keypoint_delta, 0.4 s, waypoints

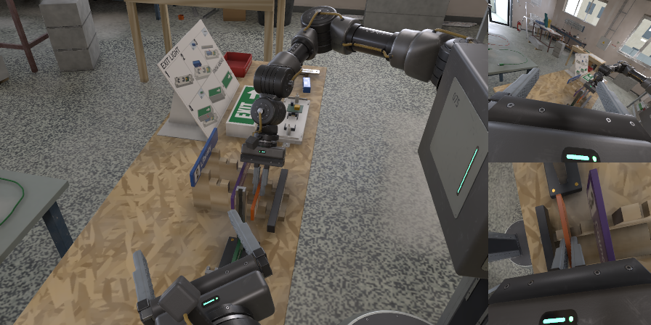R 34 704 771, -12 87 -49, -97 0 23, 8. L -68 365 310, -36 7 93, 91 -18 37, 110. Base. Camera 1570, 0 62 78, 100 1 0

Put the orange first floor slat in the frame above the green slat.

R500480500493500502507500498 L500500500 B499500500
